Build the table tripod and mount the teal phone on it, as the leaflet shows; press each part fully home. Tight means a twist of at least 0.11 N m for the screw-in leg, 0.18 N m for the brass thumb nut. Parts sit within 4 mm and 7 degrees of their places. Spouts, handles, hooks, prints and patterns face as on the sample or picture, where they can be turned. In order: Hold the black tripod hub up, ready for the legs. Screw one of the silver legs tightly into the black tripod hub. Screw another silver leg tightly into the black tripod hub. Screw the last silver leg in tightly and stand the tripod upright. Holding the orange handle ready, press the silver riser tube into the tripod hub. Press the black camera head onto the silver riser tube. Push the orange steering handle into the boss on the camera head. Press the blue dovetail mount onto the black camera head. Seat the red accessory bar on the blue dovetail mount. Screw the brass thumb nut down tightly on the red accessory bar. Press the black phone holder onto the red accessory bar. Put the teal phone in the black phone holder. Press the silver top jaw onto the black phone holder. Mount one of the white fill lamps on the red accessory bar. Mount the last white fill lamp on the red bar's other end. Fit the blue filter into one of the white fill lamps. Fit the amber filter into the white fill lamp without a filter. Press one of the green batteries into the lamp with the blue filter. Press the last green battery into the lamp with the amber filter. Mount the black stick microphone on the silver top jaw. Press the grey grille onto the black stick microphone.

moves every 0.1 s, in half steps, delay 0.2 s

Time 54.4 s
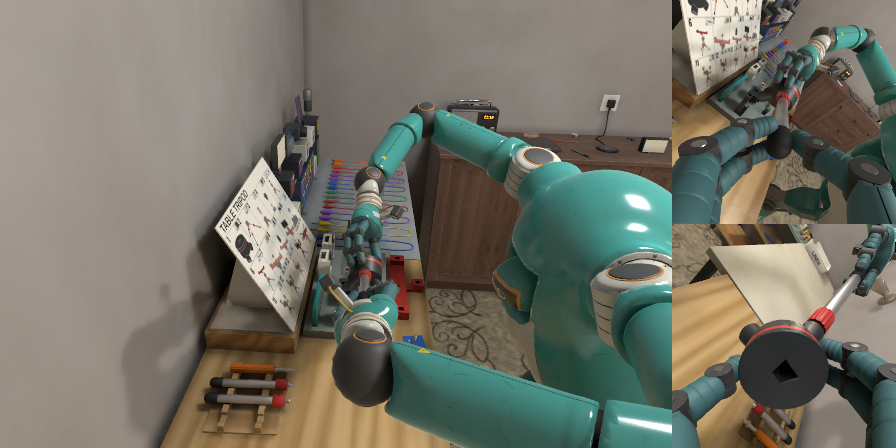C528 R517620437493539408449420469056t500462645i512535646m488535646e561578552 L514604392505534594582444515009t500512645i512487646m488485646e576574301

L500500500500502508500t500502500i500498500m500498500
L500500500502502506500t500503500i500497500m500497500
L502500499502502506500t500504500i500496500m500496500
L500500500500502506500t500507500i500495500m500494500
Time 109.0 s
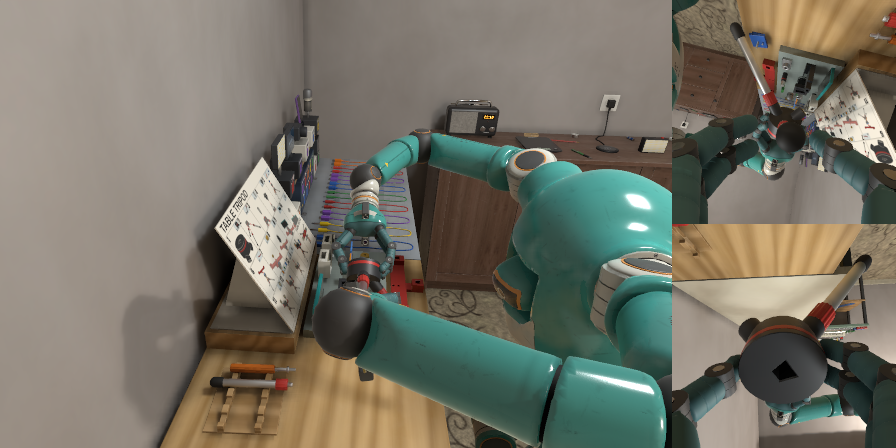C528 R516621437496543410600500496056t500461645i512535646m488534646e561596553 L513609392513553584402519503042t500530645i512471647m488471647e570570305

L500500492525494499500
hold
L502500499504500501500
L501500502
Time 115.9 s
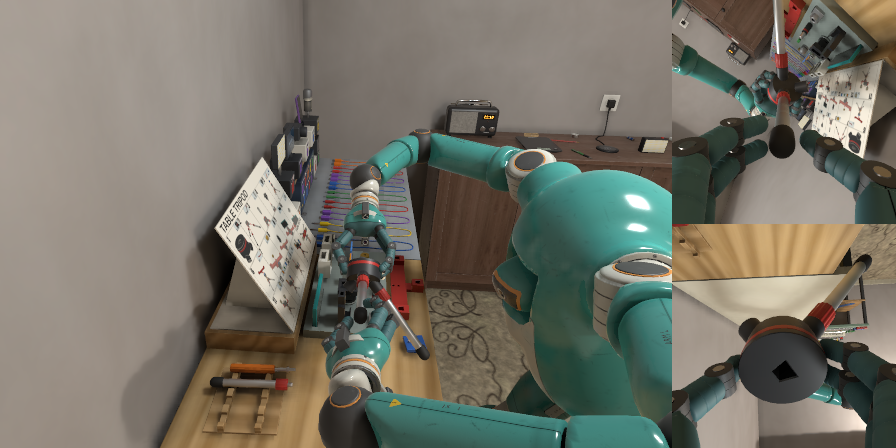C528 R516621437496543410600500496056t500461645i512535646m488534646e560596553 L512611389507521597423563492026t500522645i512479646m488479647e572575303

L502500499493478396500e501492502
L502500499493478396500
L502498501493478396500
L502500501491476394500
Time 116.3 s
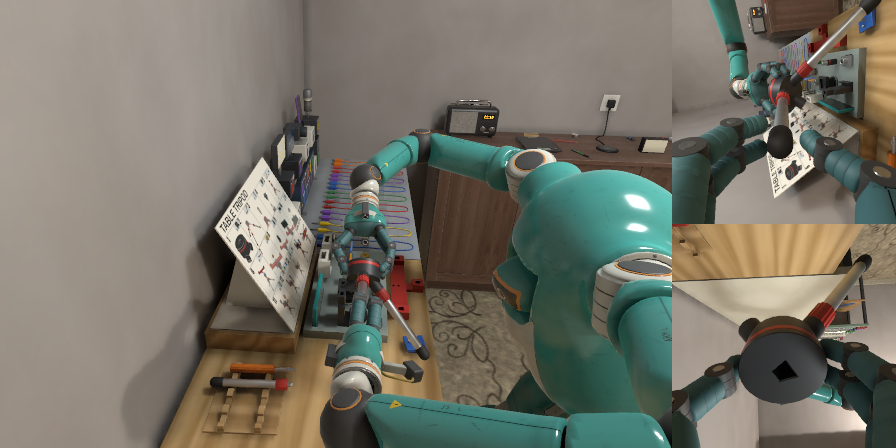C528 R516621437496543410600500496056t500461645i512535646m488534646e560596553 L512611389508521597490597480026t500522645i512479646m488479647e572574303

L502498499491476394500e504490501
L504498499493478400500
L502498501494482414500
L502500499496486433500t500496500i500504500m500504500
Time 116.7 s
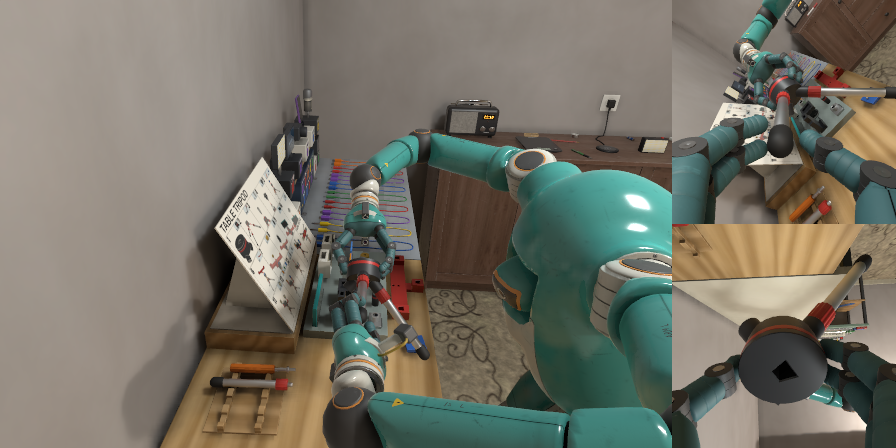C528 R516621437496543410600500496056t500461645i512535646m488534646e560596553 L513611389507521597564574479026t500522645i512479646m488479647e573572303

L500500500498490455500i500505500m500505500
L500500500499494473500t500496500m500505500
Lt500496500i500505500m500505500
L501500502t500496500i500505500m500505500
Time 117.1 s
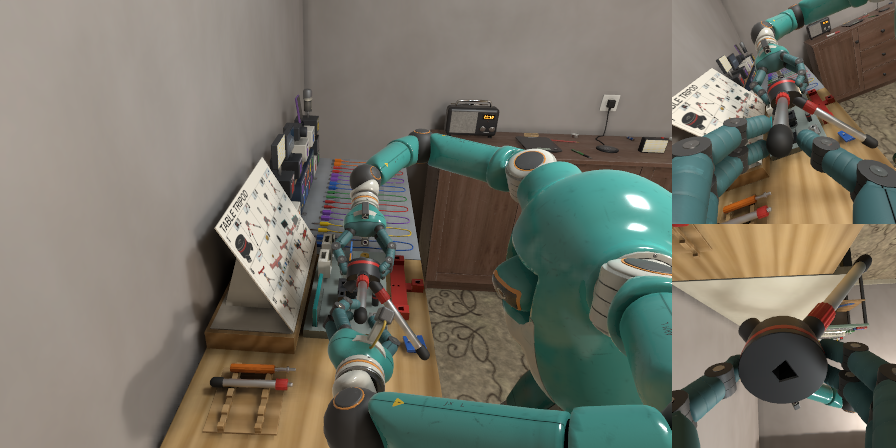C528 R516621437496543410600500496056t500461645i512535646m488534646e560596553 L513611389507521598591539485019t500519645i512482646m488482647e573572304

Lt500496500i500505500m500505500
Lt500501500i500505500m500500499
Lt500488495i500509496m500510496
Lt500475487i500518491m500520491
L500500500501500502500t500473485i500519490m500521490
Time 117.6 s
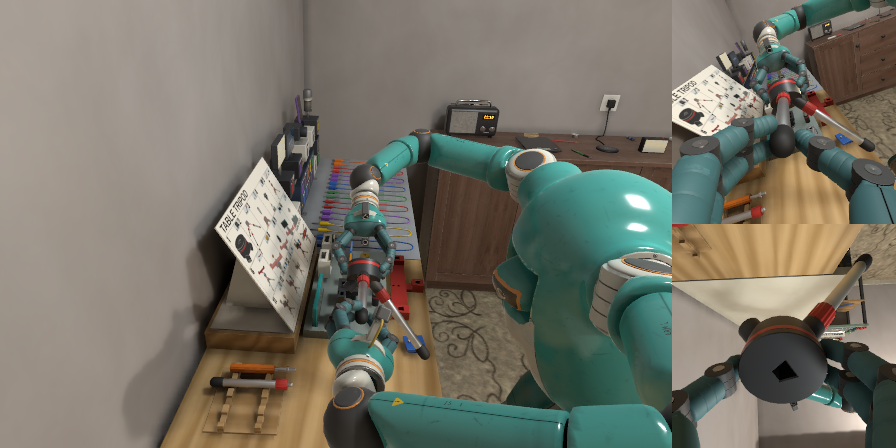C528 R516621437497543410600500496056t500461645i512535646m488534646e560596553 L513611389507521598592537485014t500517646i512487647m488485647e573572304

L500500500500502508500t500476488i500517492m500519492
L500500500501504518500i500517492
L500500500502508535500t500477488
L500500500505512553500e502498499
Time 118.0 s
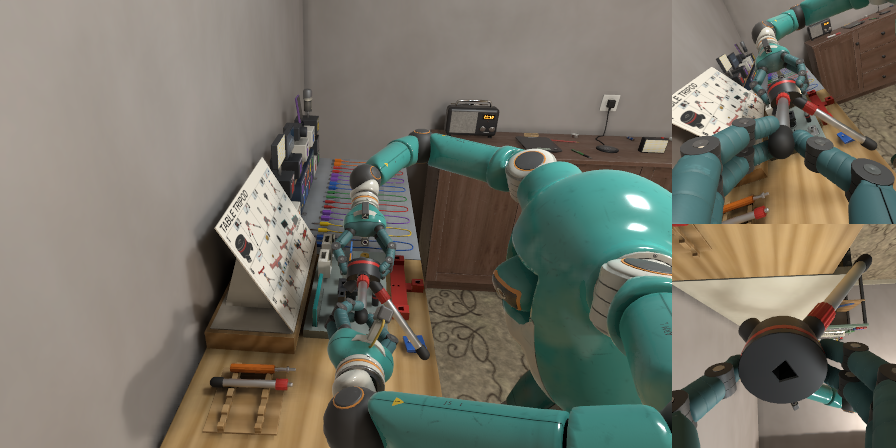C528 R516621437497543410600500496056t500461645i512535646m488534646e560596553 L513611389507521598590541485009t500514644i512488646m488487646e573572304

L500500500507516575500
L500500500507520592500
L498502499507520598500
L498502499506520600500
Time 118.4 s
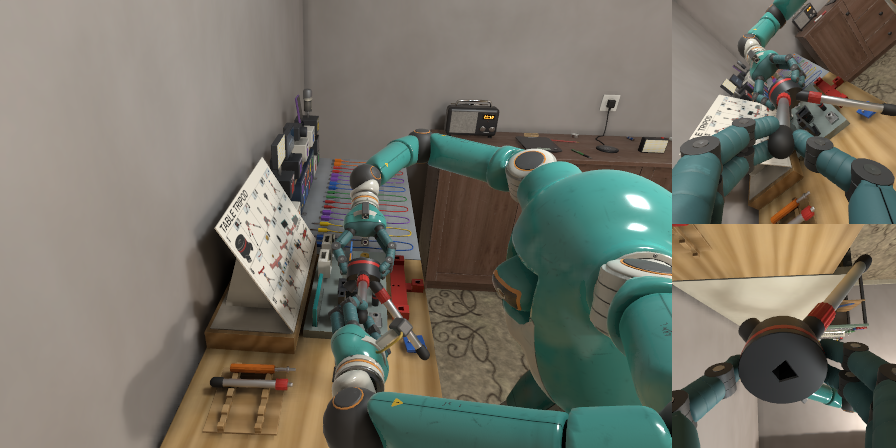C528 R516621437497543410600500496056t500461645i512535646m488534646e560596553 L513611389507521598561576479009t500514644i512488646m488487646e573572304

L498500499506522602500e500500500
L498500501506522602500
L498498501507522600500
L499500498507522600500
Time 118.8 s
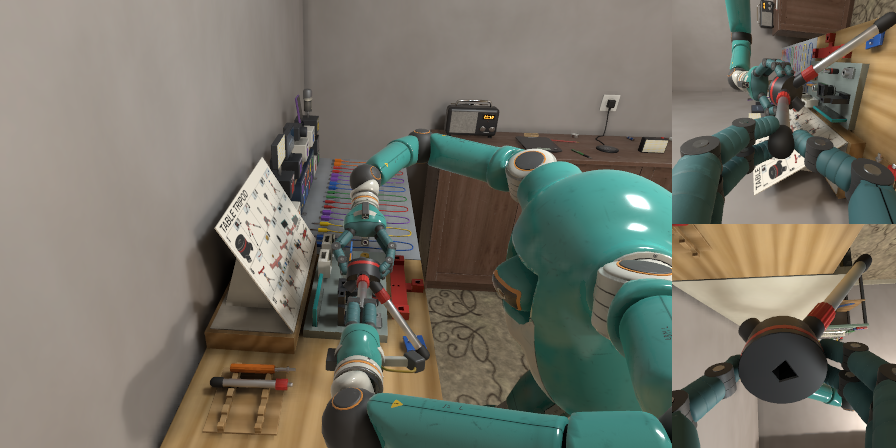C528 R516621437496543410600500496056t500461645i512535646m488534646e560596553 L512611389507521598490597480009t500514644i512488646m488487646e573573303

L498498499508522602500
L498498501508520602500
L500498500506520600500
L500498500506520600500e502500499
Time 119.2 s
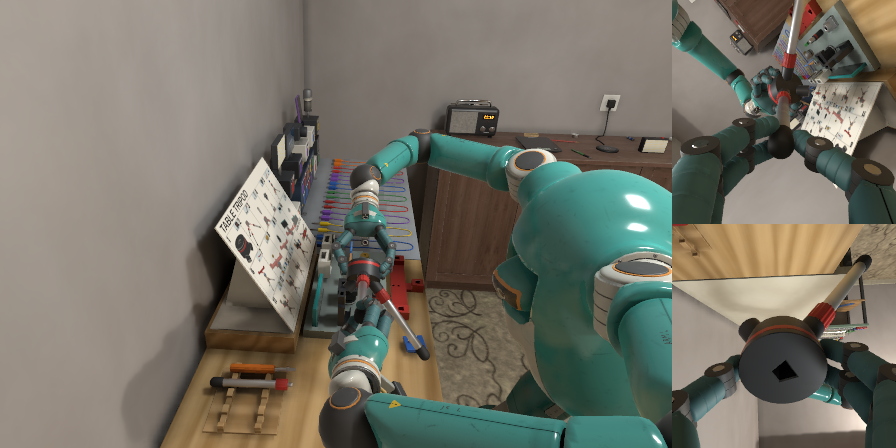C528 R516621437496543410600500496056t500461645i512535646m488534646e560596553 L512611389507520598424565492009t500514644i512488646m488487646e572575303

L500498500508522602500
L500498500508522602500
L499498498506522600500
L500496500506520600500
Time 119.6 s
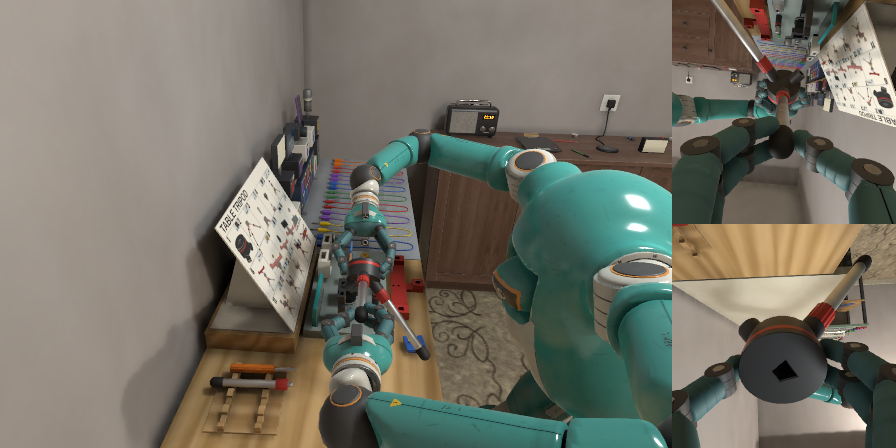C528 R516621437497543410600500496056t500461645i512535646m488534646e560596553 L512611389507521598400497508009t500514644i512488646m488487646e572575303

L502498499507520600500t500475487i500519491m500520491e504498499
L502498499508522602500t500476487i500518491
L502498499508522602500t500477488i500518492m500519492
L502500499507522600500
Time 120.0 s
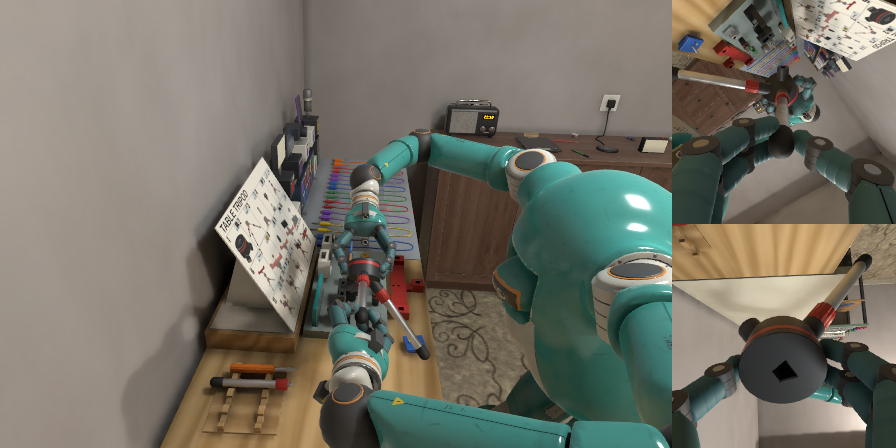C528 R516621437497543410600500496056t500461645i512535646m488534646e560596553 L512610389507521597431431520009t500514644i512488646m488487646e573576302

L504498499507522600500
L504498499508522602500t500473485i500520490m500522490
L502500499508522602500t500477488i500517492m500519492
L502500499507522598500t500474485i500520490m500522490
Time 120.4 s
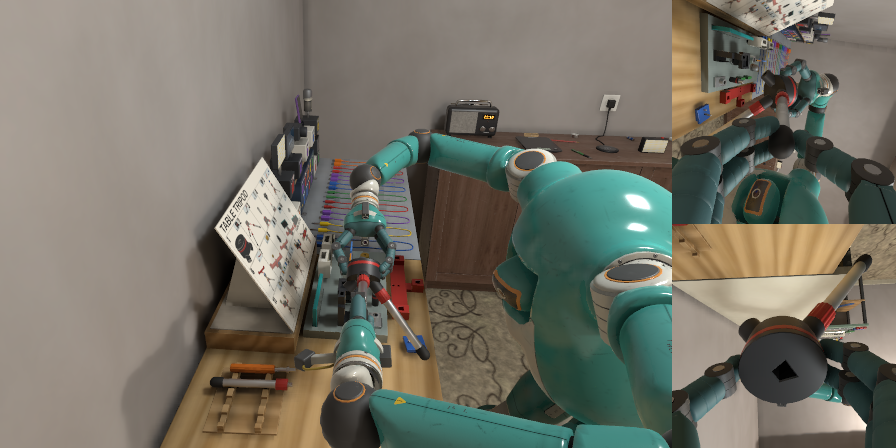C528 R516621437497543410600500496056t500461645i512535646m488534646e560596553 L512610389507522597500402522009t500514644i512488646m488487646e573577302

L501500498507518583500t500471483i500523489m500524489e502500499
L501500498506514567500t500477488i500517492m500518492
L502500499504510545500t500492497i500506498m500506498
L502500499503506526500t500501500i500499500m500499500
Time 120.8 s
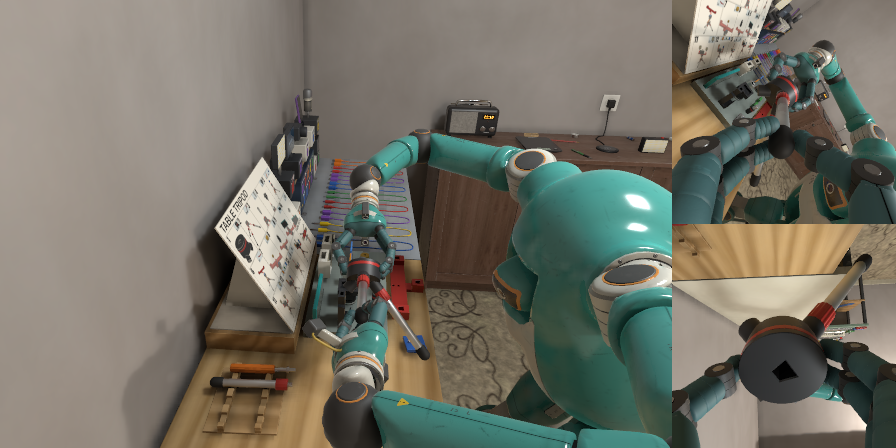C528 R516621437497543410600500496056t500461645i512535646m488534646e560596553 L513610389507521597562423513009t500514644i512488646m488487646e574578301

L502500499502504514500t500502500i500498500m500498500
Lt500503500i500497500m500497500
L499500498500498494500t500504500i500496500m500496500
L500500500499496484500t500505500i500494500m500494500
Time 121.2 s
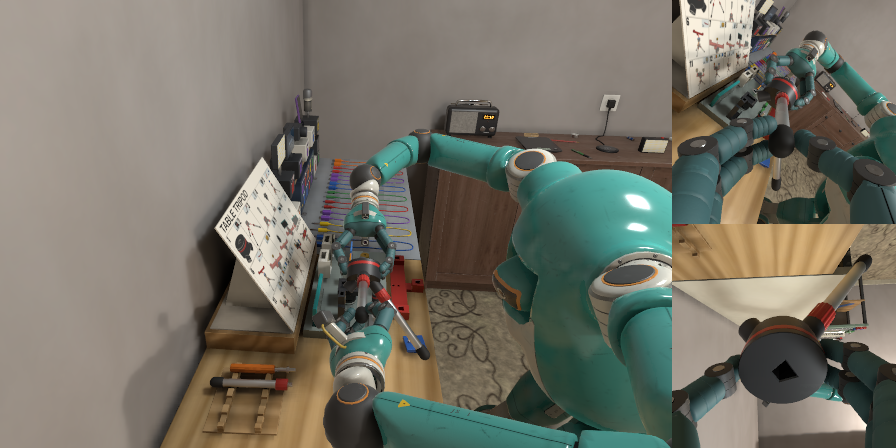C528 R516621437497543410600500496056t500461645i512535646m488534646e560596553 L513610389507521598576435508014t500516645i512486646m488485646e574579301

L500500500497492466500i500493500
L500498500495488445500i500496500m500497500
L498498501495484423500
L498498501494480404500
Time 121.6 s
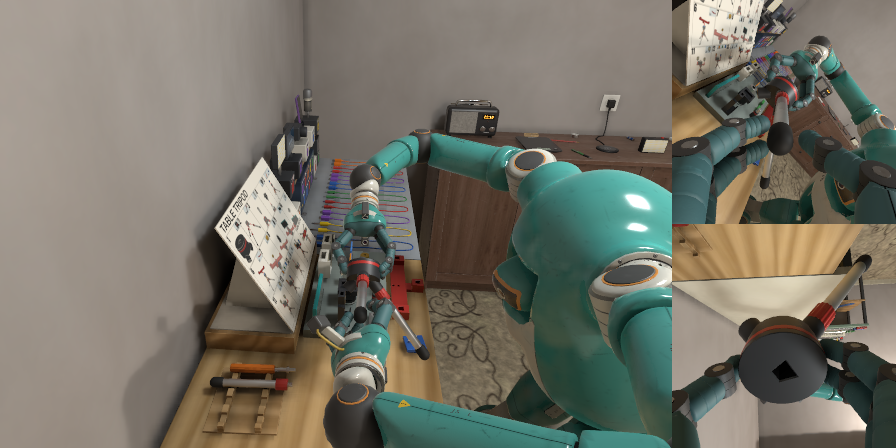C528 R516621437496543410600500496056t500461645i512535646m488534646e560596553 L513610389507521597562423513025t500521645i512479646m488480646e574578301

L498500501493478396500e495488505
L498500501492476392500
L498498501493476394500
L498502499493476394500
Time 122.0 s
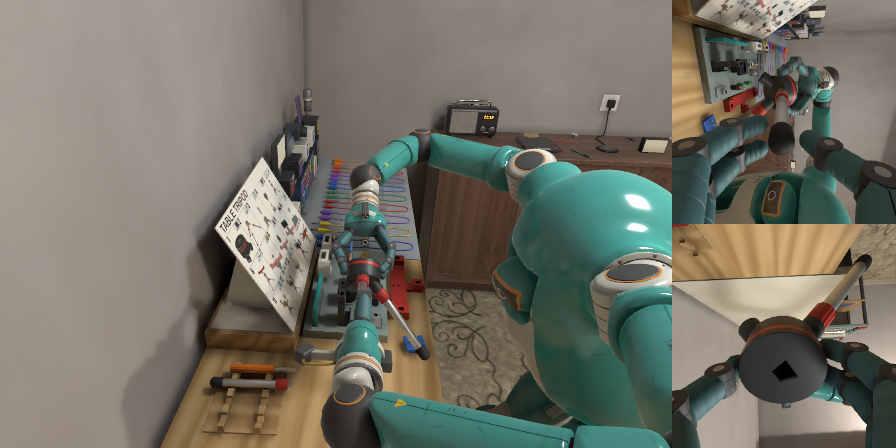C528 R516621437496543410600500496056t500461645i512535646m488534646e560596553 L512610389507521598495402521026t500522645i512479646m488479647e574577302

L498502499493478394500
L498502501493478394500
L498500501491478394500
L500502500492478392500
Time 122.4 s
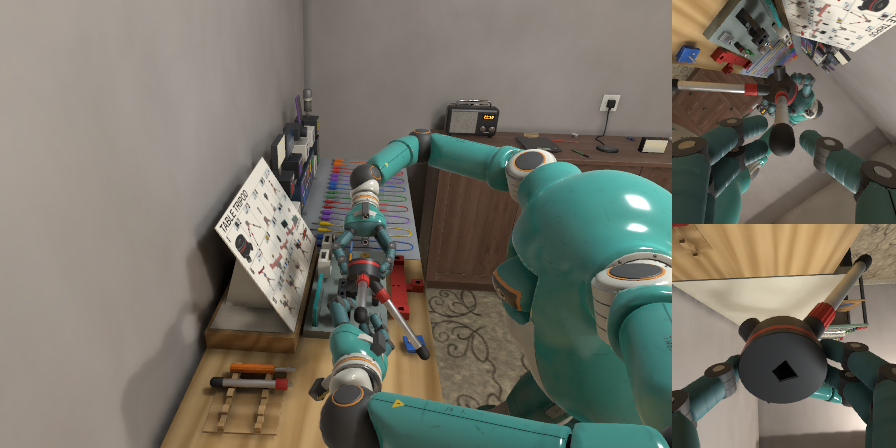C528 R516621437496543410600500496056t500461645i512535646m488534646e560596553 L512610389507521598425437519026t500522645i512479646m488479647e573577302

L500502500492476392500e499492502
L500502500492476392500
L502502499493478394500
L502504499493478394500
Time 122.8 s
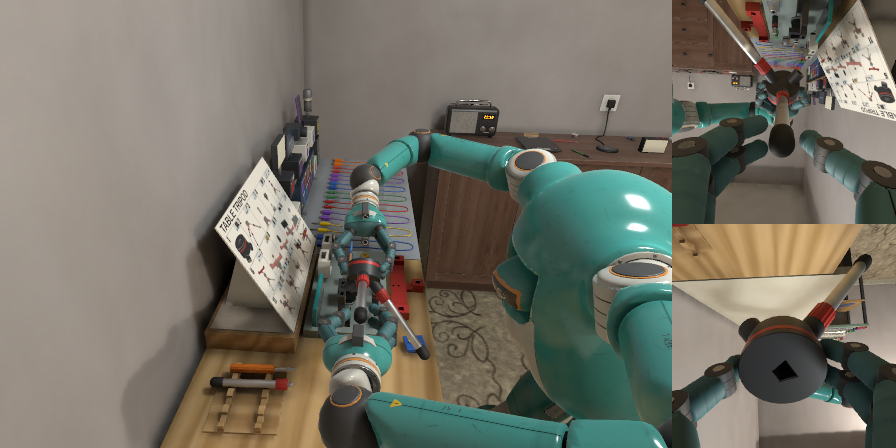C528 R516621437496543410600500496056t500461645i512535646m488534646e560596553 L512611389507521598401510505026t500522645i512479646m488479647e573576303

L501500498491478394500e501492502
L501500498491478394500
L502500499493476394500
L502502501492476392500
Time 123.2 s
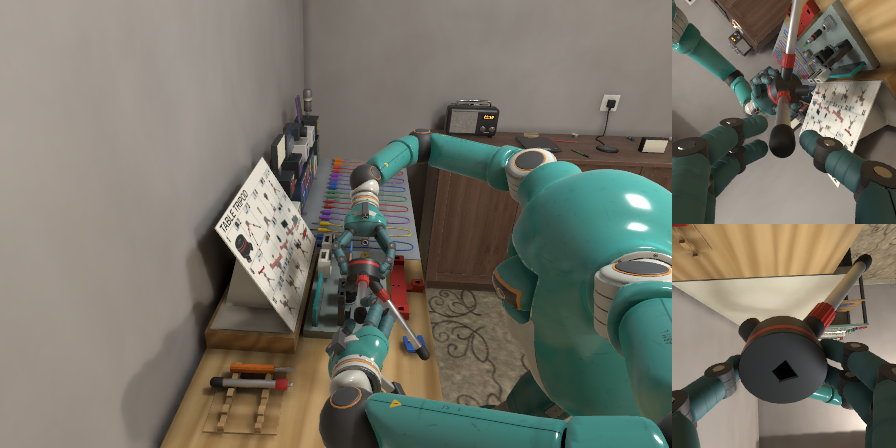C528 R516621437496543410600500496056t500461645i512535646m488534646e560596553 L512611389507521597437577488026t500522645i512479646m488479647e572575303

L502500501492478392500e499488504
L504500499492478392500
L502498499493476394500
L504498499493476394500
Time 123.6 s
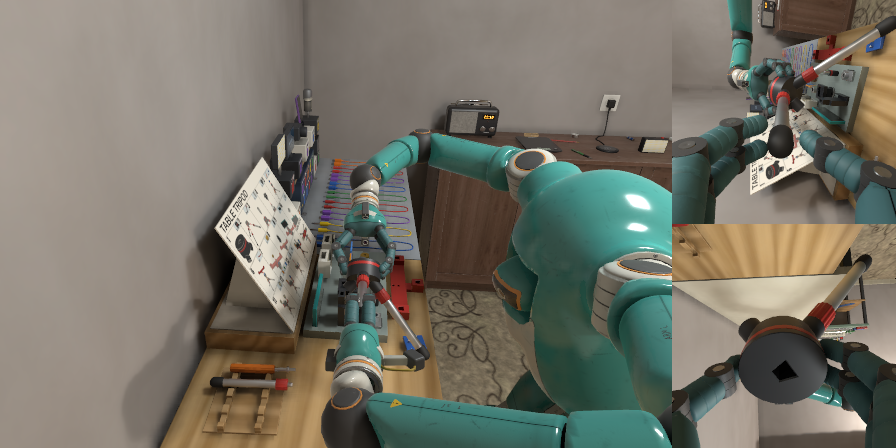C528 R516621437496543410600499496056t500461645i512535646m488534646e560596553 L512612389507521597513597478026t500522645i512479646m488479647e572573303

L502498501493478394500
L502498501493478396500
L501498502494482412500e499492502
L500500500496486433500t500497500i500504500m500504500
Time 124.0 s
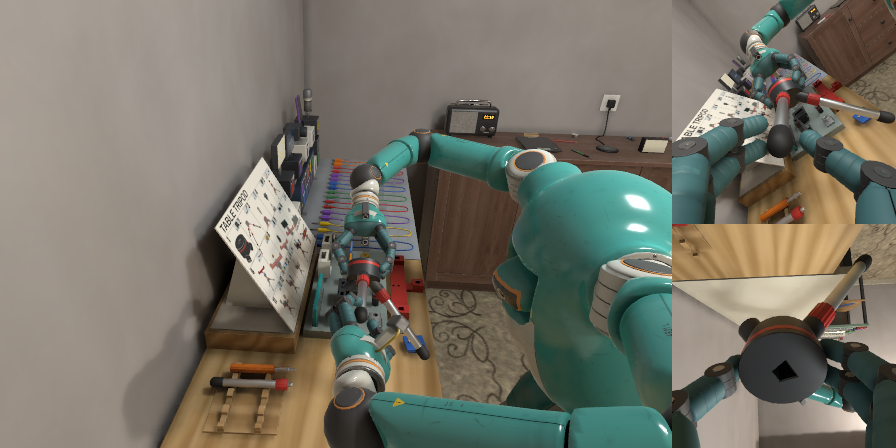C528 R516621437496543410600500496056t500461645i512535646m488534646e560596553 L513611389507521598580557482026t500522645i512479646m488479647e573572303

L500500500498490455500i500505500m500505500
L502502499499494473500t500496500
L500498500499498490500t500496501i500505500m500505500
L501500502i500505500m500505500
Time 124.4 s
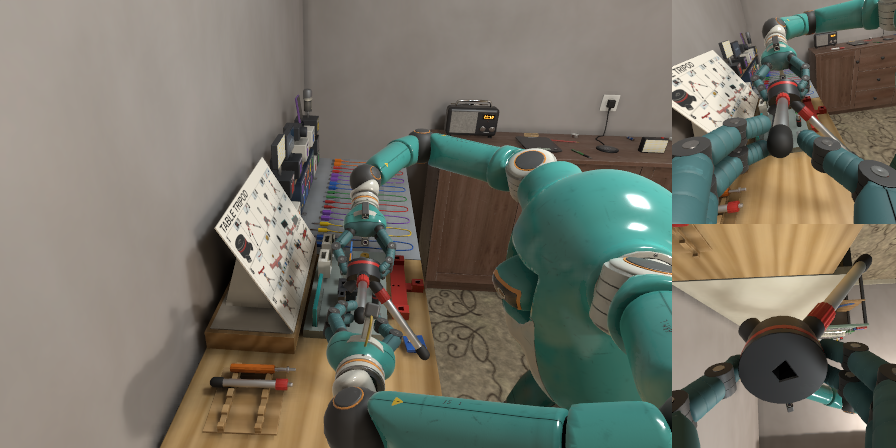C528 R516621437496543410600500496056t500461645i512535646m488534646e560596553 L513611389507521598598516490020t500519645i512482646m488482647e573571304

L501500502t500496500i500505500m500505500
Lt500499500i500505500m500500499
Lt500493497i500504498m500505498
Lt500480490i500514493m500516493
L501500502499500502500t500474486i500519491m500521491
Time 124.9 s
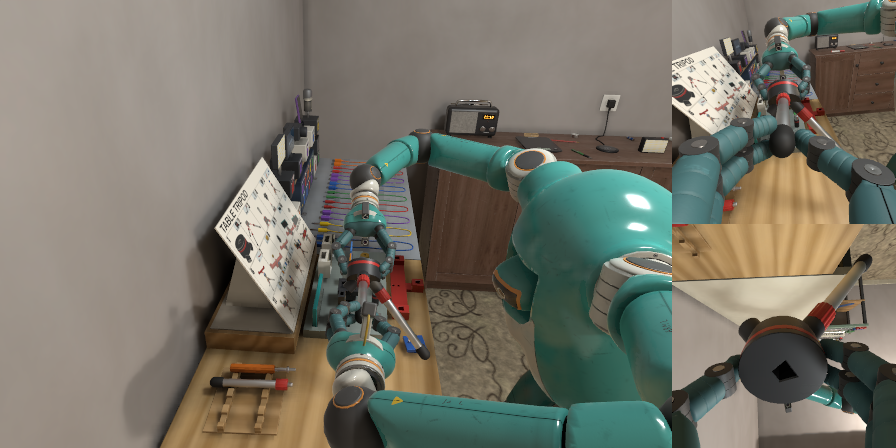C528 R516621437497543410600500496056t500461645i512535646m488534646e560596553 L513611389507521598599514490014t500517646i512487647m488485647e573571304

L500500500500502508500
L502500499501504518500t500476488
L500502500503508534500t500477488
L500502500505512555500
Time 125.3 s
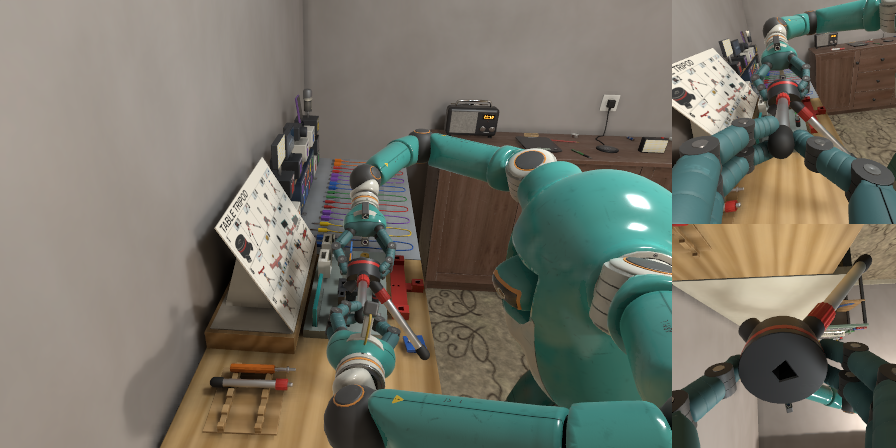C528 R516621437497543410600500496056t500461645i512535646m488534646e560596553 L513611389507521598598518489010t500514644i512488646m488487646e573571304

L500500500505516577500
L499500498506520594500e500500500
L498502499507522604500
L498502501507522606500
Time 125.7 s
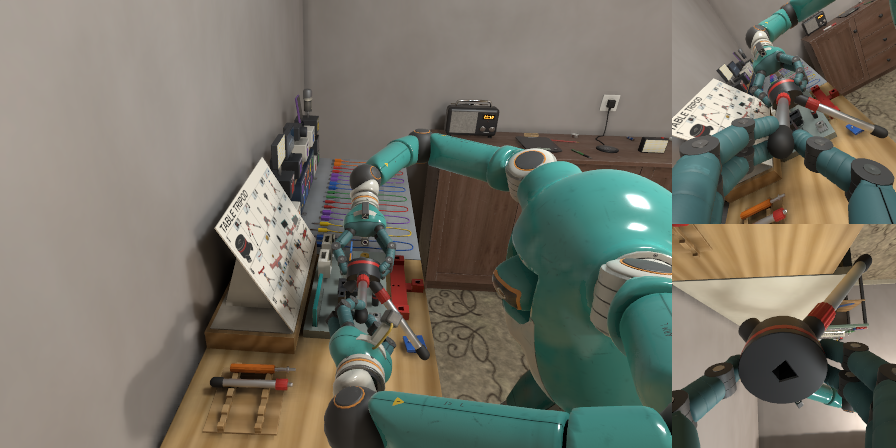C528 R516621437497543410600500496056t500461645i512535646m488534646e560596553 L513611389507521598578560482009t500514644i512488646m488487646e573572303

L498502499507522606500
L498500499507522606500
L498500499508522608500
L498500501507522606500t500476487i500519491m500520491e500502500
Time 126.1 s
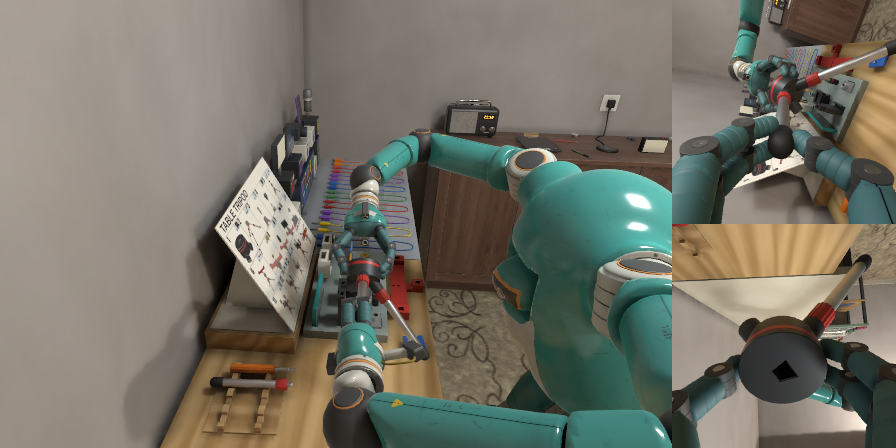C528 R516621437496543410600500496056t500461645i512535646m488534646e560596553 L512611389507521598510597479009t500514644i512488646m488487646e573573303

L498498501507522606500
L498496501507522606500
L499498498507522606500
L499498498507522606500
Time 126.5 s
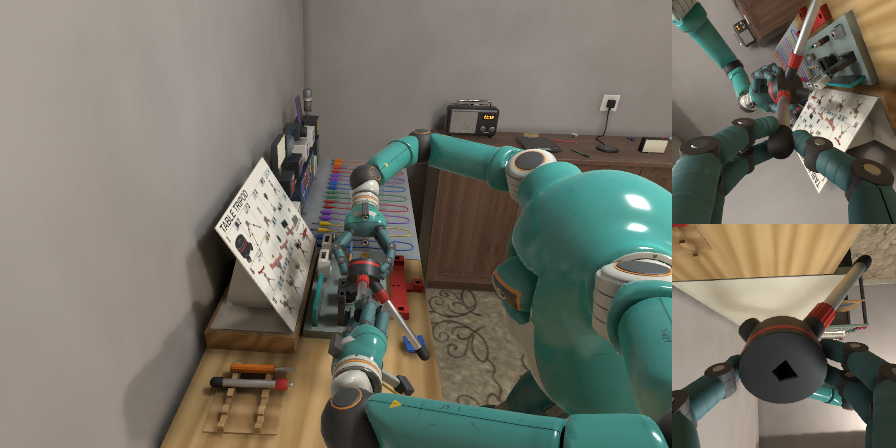C528 R516621437496543410600500496056t500461645i512535646m488534646e560596553 L512611390507520598436576489009t500514644i512488646m488487646e572574303

L500498500507522606500t500474486i500520490m500522490
L500498500508522608500e500500500
L500498500508522608500
L500496500507522606500
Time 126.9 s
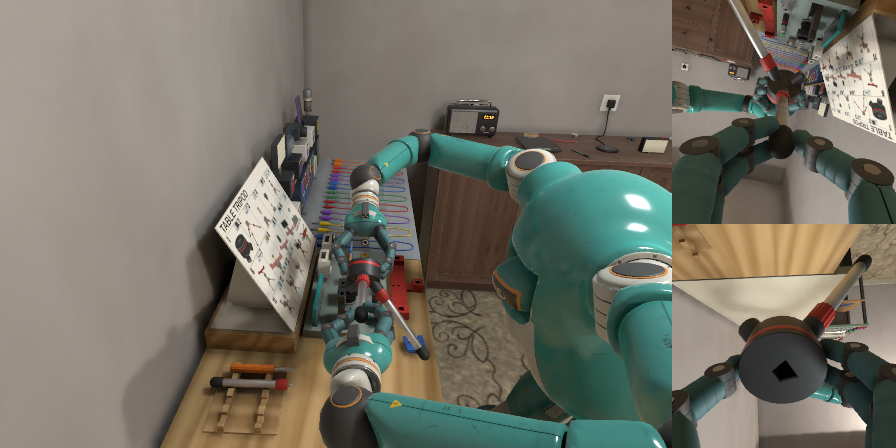C528 R516621437496543410600500496056t500461645i512535646m488534646e560596553 L512611390507520598401508505009t500514644i512488646m488487646e573576303

L502498499507522604500
L501498498507522606500
L501498498507522606500
L502498499507522606500t500473485i500521490m500523489
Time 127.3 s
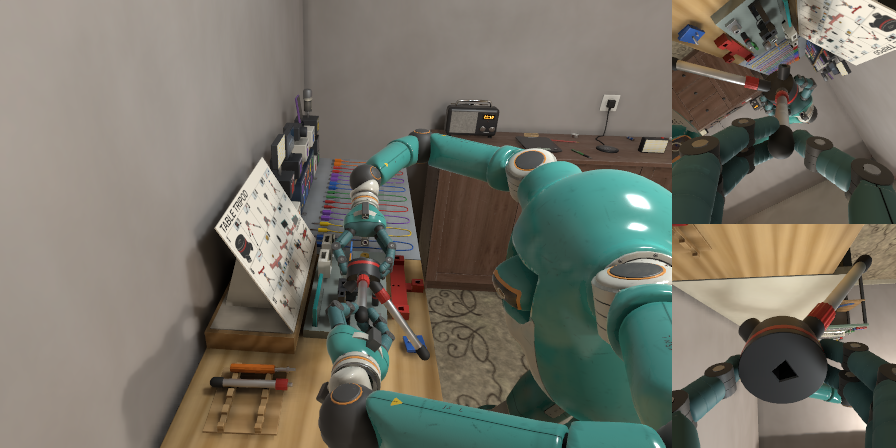C528 R516621437497543410600500496056t500461645i512535646m488534646e560596553 L512610390508521598426436519009t500514644i512488645m488487646e573576302

L502498499509522606500t500470482i500524488m500525487e504498499
L504500499509522606500t500468480i500525487m500526486
L504498499507522606500
L503500497507522604500
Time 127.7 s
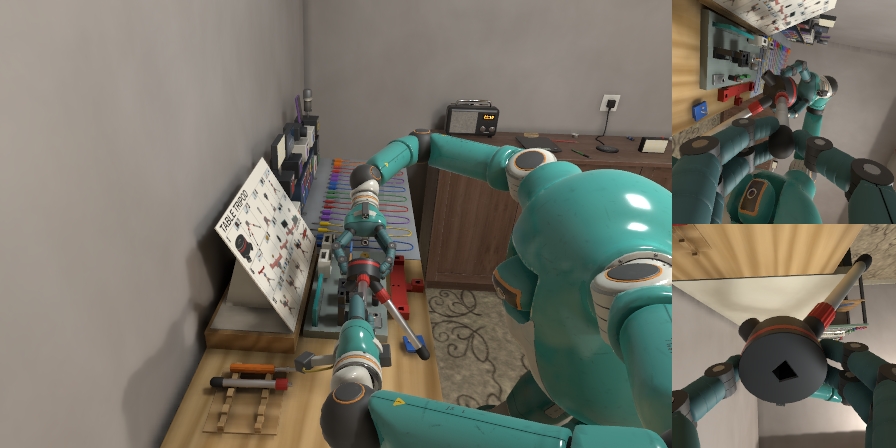C528 R516621437497543410600500496056t500461645i512535646m488534646e560596553 L512610390507521598496402521009t500514644i512488645m488487646e573577302

L501500498508520587500
L501500498506516567500t500475487i500519491m500520491
L502500499504510545500t500491497i500507498m500507498
L502500499501506527500t500501500i500499500m500499500
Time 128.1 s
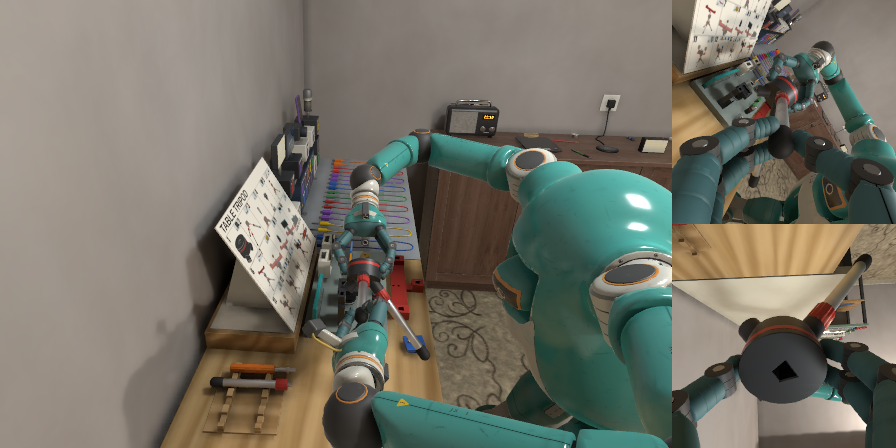C528 R516621437497543410600500496056t500461645i512535646m488534646e560596553 L513610390507521598561422512009t500513644i512488645m488487646e574578301

L501500498502502514500t500502500i500498500m500498500
Lt500503499i500497499m500497499
L500500500500500494500t500503499i500497499m500496499
L500500500497498482500t500505500i500494500m500495500
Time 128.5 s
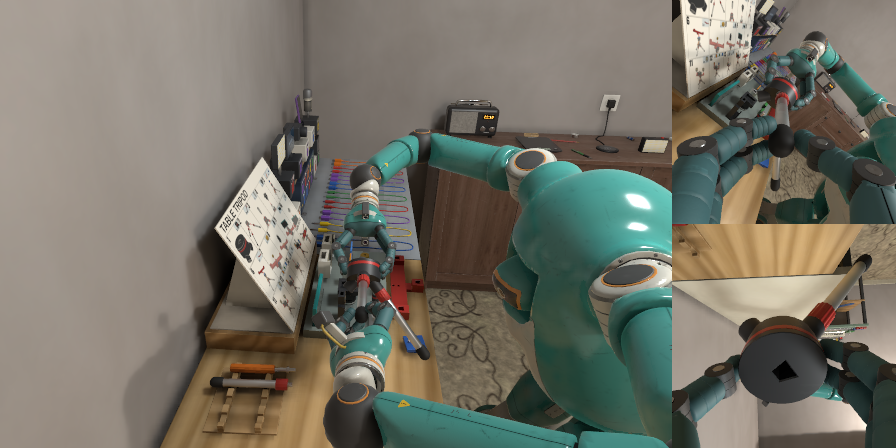C528 R516621437497543410600500496056t500461645i512535646m488534646e560596553 L513610389507521598575434509014t500516645i512485646m488485646e574579301

L500500500497492466500i500494501
L500498500497488447500t500503501i500496501
L498498501495484423500e499492502
L498500501494480404500
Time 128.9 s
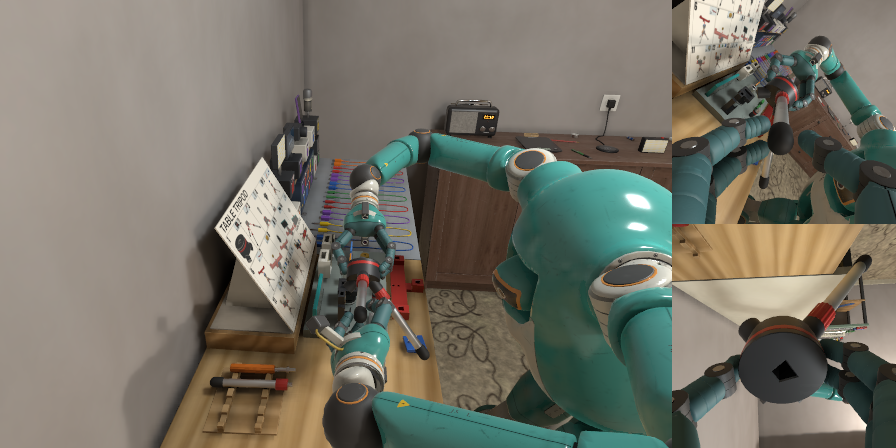C528 R516621437496543410600500496056t500461645i512535646m488534646e560596553 L513610389507521598561422512024t500521645i512480646m488480646e574579301

L498498501493476394500
L498500501492476392500
L498500501492478392500
L498500501492478392500e493490506
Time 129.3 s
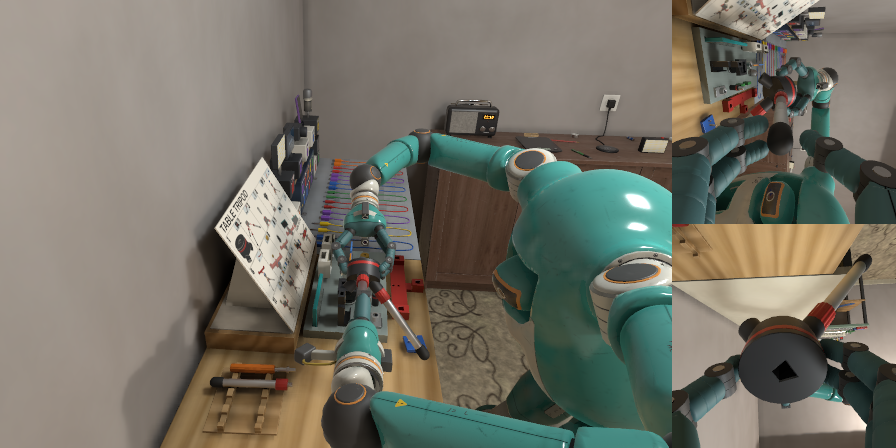C528 R516621437496543410600500496056t500461645i512535646m488534646e560596553 L512610390507521598494402521025t500522645i512479646m488480646e574578302

L498500501492478392500
L498500501493476394500
L499502498492476392500
L499504498493478394500
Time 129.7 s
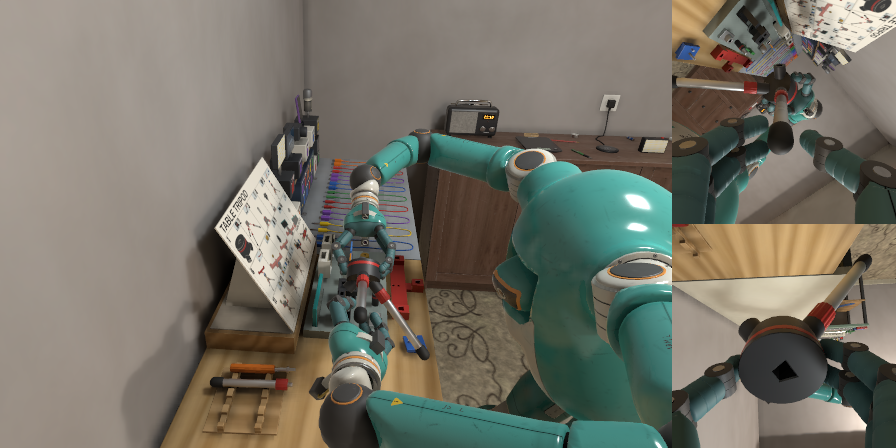C528 R516621437496543410600500496056t500461645i512535646m488534646e560596553 L512610390507520598423439519025t500522645i512479646m488480646e573576302

L500502500493478394500
L500502500492478392500e497488505
L502502499492478392500
L502500499493478394500
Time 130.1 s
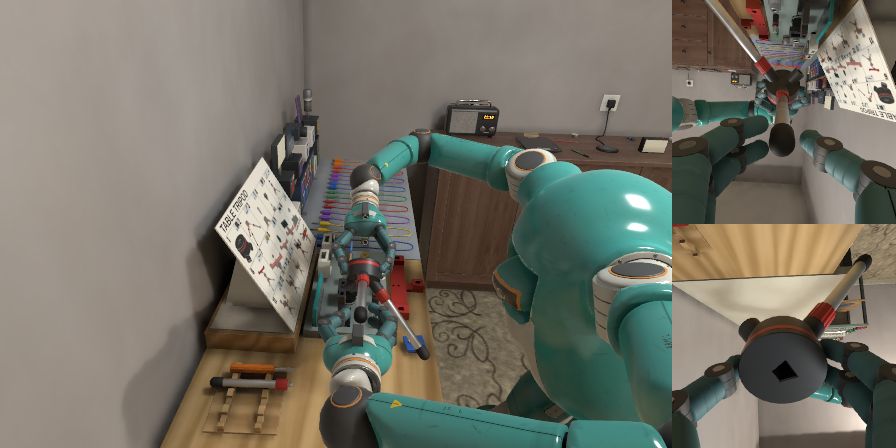C528 R516621437496543410600500496056t500461645i512535646m488534646e560596553 L512611390507520598401513504025t500522645i512479646m488480646e573576302

L502502499492476392500
L502502499492476392500
L502502499492478392500
L502500499493478394500
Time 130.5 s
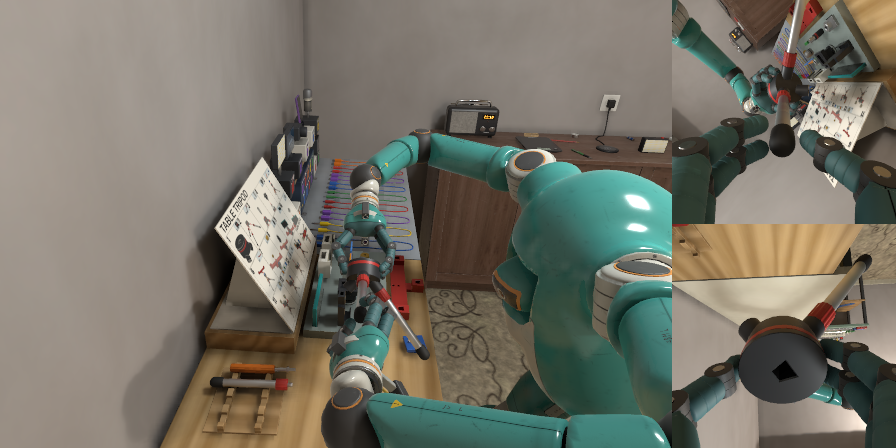C528 R516621437496543410600500496056t500461645i512535646m488534646e560596553 L512611389506520598440579487025t500522645i512479646m488480646e573574303

L502500501493478394500e501492502
L504500501492478392500
L502498501492478392500
L502500499492478392500
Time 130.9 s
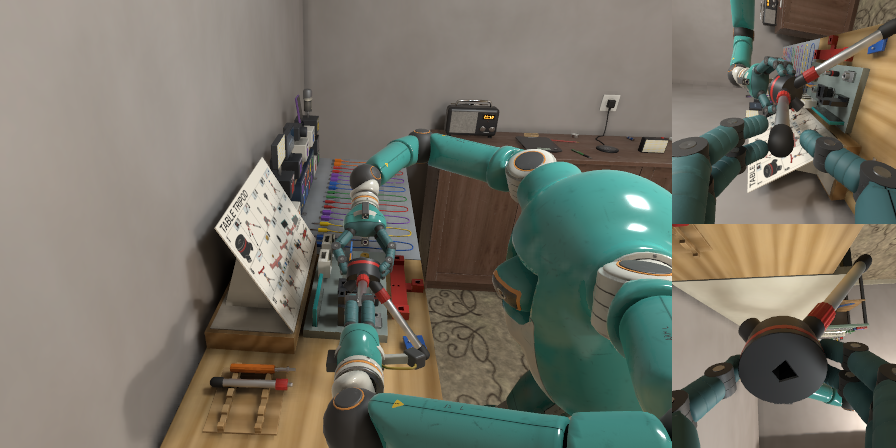C528 R516621437496543410600500496056t500461645i512535646m488534646e560596553 L512611389506521598516596478025t500522645i512479646m488480646e573573303

L502498499493478394500e497488505
L502498499493478394500
L501496502494480412500
L500500500496486433500t500496500i500504500m500503500
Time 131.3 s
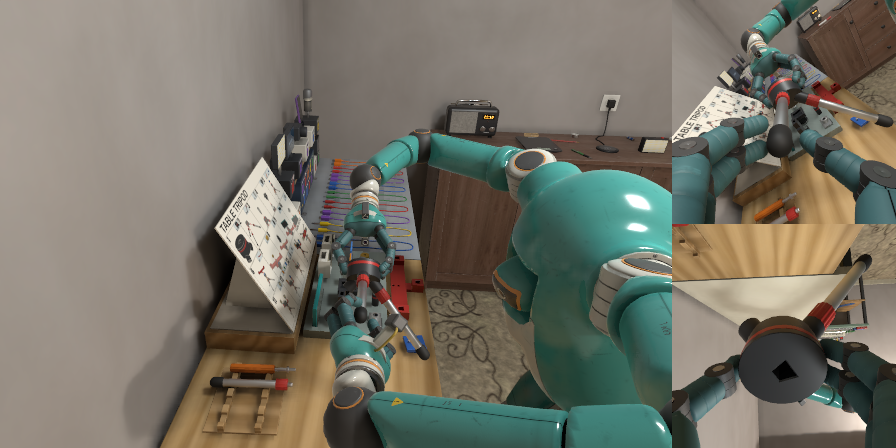C528 R516621437496543410600500496056t500461645i512535646m488534646e560596553 L513611389507521598582554482025t500522645i512479646m488480646e573572304

L502498499498490455500t500495500i500505500m500504500
L500500500499494473500
L501500502t500495500i500505500m500504500
Lt500495500i500505500m500504500
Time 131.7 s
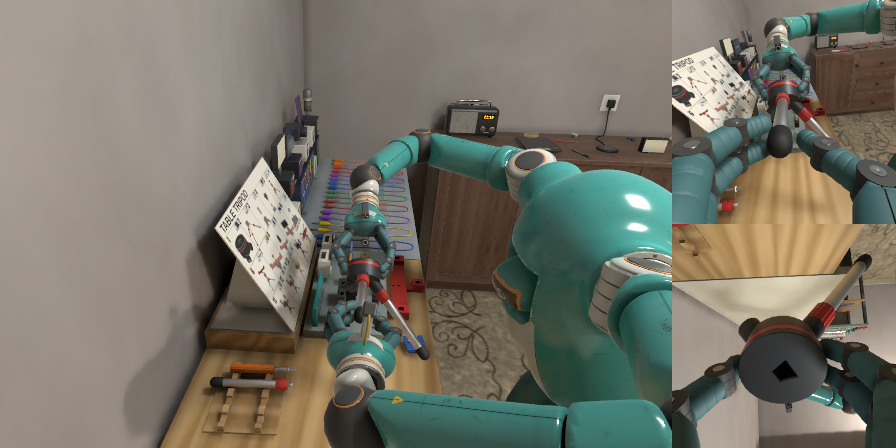C528 R516621437496543410600500496056t500461645i512535646m488534646e560596553 L513611389507521598599512490019t500518645i512482646m488482646e573571304

Li500505500m500501500
Lt500501500i500505500m500499500
Lt500487494i500509496m500510496
Lt500475487i500518491m500520492
L501500502499500502500t500474487i500518491m500520492
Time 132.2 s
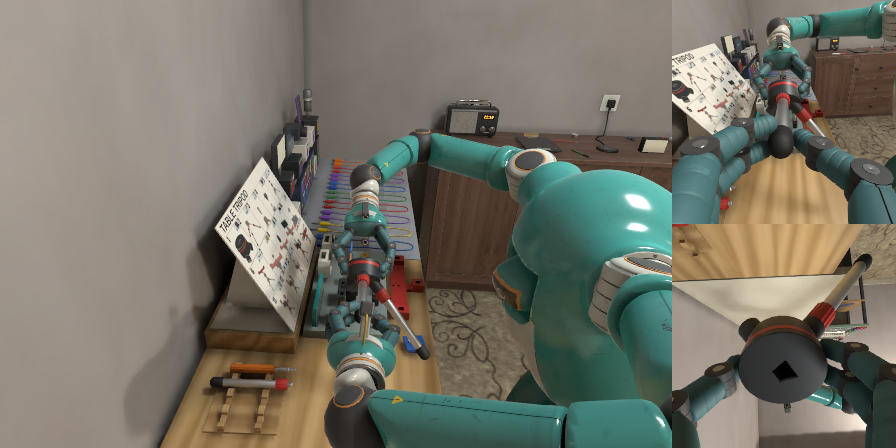C528 R516621437497543410600500496056t500461645i512535646m488534646e560596553 L513611390507521598599510491014t500516646i512487647m488483647e572571304

L500500500500502508500t500476487
L500500500501504518500m500520492
L500502500502508535500
L500502500503512553500
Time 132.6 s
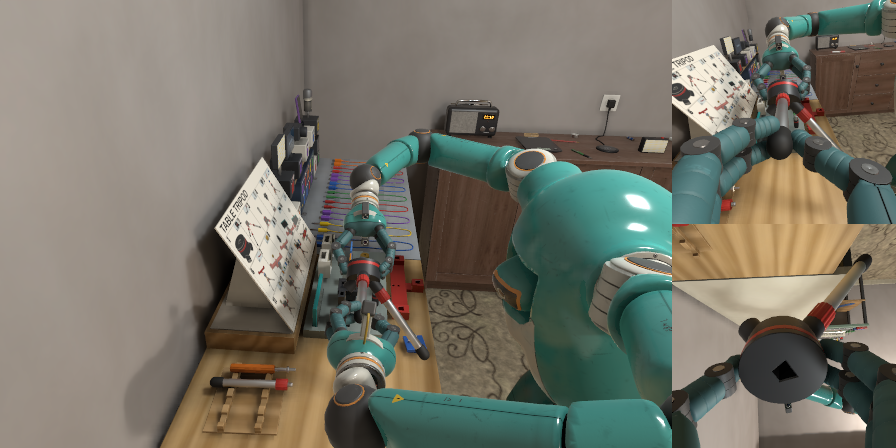C528 R516621437496543410600500496056t500461645i512535646m488534646e560596553 L513611390507521598598514490009t500513645i512488646m488485646e573571304

L500500500507516575500
L500502500507520592500
L499502498507520598500
L498500499507520600500e500500500
